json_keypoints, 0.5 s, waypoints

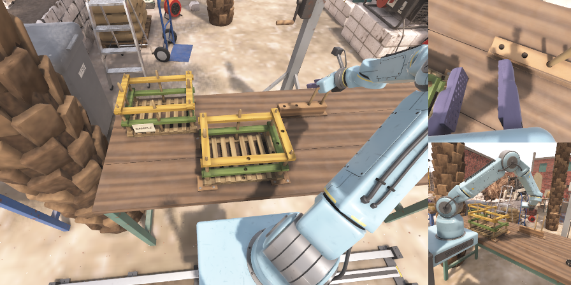R 621 -282 246, 66 39 -64, 51 -86 0, 34. Base. Head -6 54. Camera 12 177 756, 58 -6 -81, -10 -100 0
{"arm": {"points": [542.0, -328.4, 323.4, 607.5, -258.7, 246.1, 634.9, -305.3, 246.2]}, "base": [0.0, 0.0, 0.000], "head": [-0.100, 0.950]}

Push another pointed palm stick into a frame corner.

{"arm": {"points": [567.5, -406.4, 308.5, 644.7, -349.1, 231.7, 663.5, -399.8, 231.8]}}
